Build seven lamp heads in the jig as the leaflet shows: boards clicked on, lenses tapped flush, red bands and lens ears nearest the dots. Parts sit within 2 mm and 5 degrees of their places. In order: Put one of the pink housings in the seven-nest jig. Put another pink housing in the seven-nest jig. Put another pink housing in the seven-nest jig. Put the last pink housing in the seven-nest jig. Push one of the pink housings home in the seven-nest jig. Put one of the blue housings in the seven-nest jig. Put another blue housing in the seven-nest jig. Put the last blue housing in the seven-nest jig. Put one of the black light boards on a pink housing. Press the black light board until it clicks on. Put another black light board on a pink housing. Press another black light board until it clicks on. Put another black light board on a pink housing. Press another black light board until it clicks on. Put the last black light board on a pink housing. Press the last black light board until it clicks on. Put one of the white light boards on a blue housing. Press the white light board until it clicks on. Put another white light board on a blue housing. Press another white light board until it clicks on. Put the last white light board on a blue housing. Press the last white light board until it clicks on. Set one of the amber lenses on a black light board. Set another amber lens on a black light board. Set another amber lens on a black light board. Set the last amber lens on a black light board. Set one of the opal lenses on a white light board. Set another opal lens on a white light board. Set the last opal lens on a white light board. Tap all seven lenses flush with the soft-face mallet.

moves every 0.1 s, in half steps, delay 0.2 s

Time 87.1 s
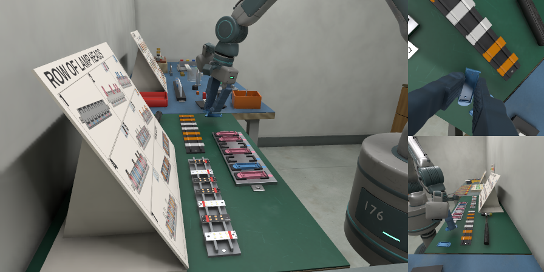C520 R507567488478597507435480573019e584445443

R533496392499392498500
R533498390499390498500
R534498389499390496500
R534498390500392496500
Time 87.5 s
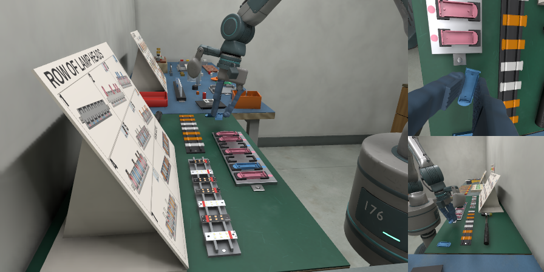C520 R512567469481598490402482508019e587442439

R532498397501392496500
R530496408501392498500
R524496423501392498500
R520498435502392499500
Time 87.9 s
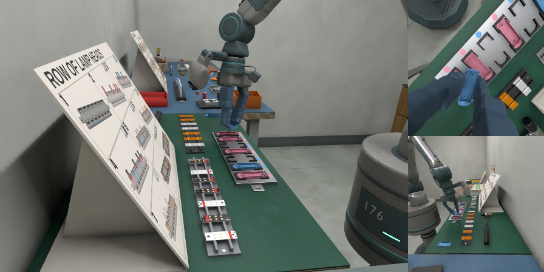C520 R518567447495598481425484436019e587439431

R516500452502402499500
R512498466502418499500
R509504480500446500500
R506512490500474498500
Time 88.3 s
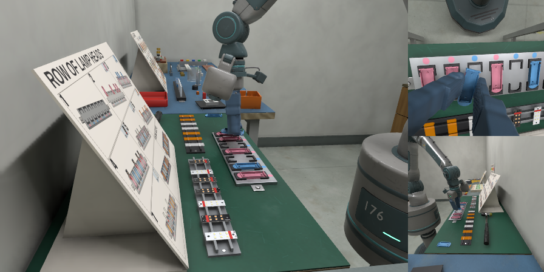C520 R522567434509598485489486402019e585439424

R502522496
R500524498
R502516498
R504506500500500502500
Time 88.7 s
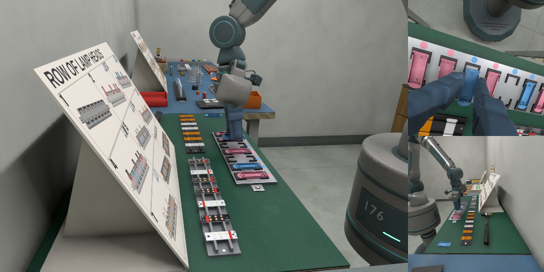C520 R523570431514598488514486402019e581441423

hold
hold
R502500498
R504504498
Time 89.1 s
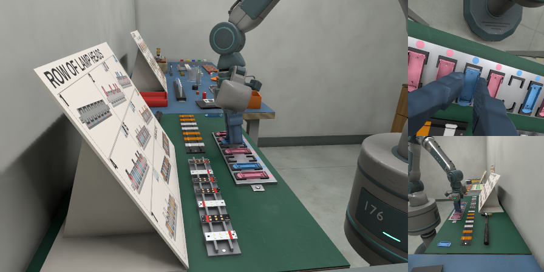C520 R523572431513598488514486402019e581441423

R504506500
R502504500
hold
R502500498
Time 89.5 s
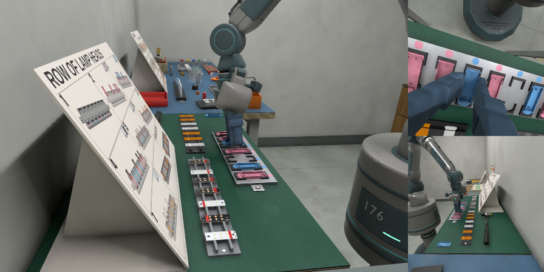C520 R524573431513598488514486402019e580442423

R504500496
R506500497
R506500497
R504500498
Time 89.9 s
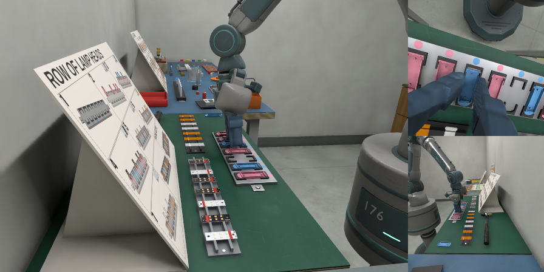C520 R524574431513598488514486402019e580442423

hold
R502500500
hold
hold
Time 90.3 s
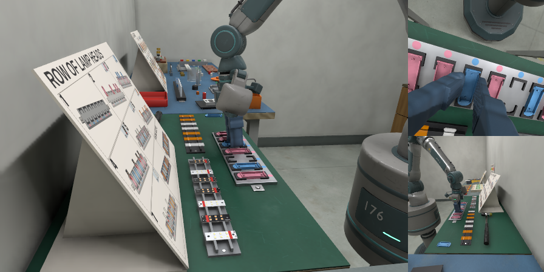C520 R524574431513598488514486402019e580442423

R502500500500500502505
hold
R502500500500500500500
hold
hold
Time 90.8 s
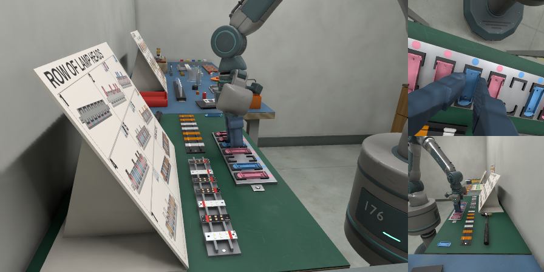C520 R524574431512598488514486402023e580442423

hold
R502496498
R502494498
R502482498
R502466498
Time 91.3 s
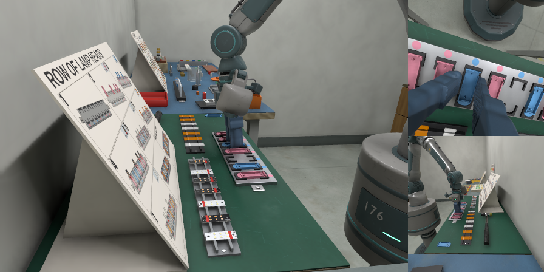C520 R524574431513598488514486402024e580442423

R501460512500500500503
R499466534
R491476567498500500500
R484486603496502500500
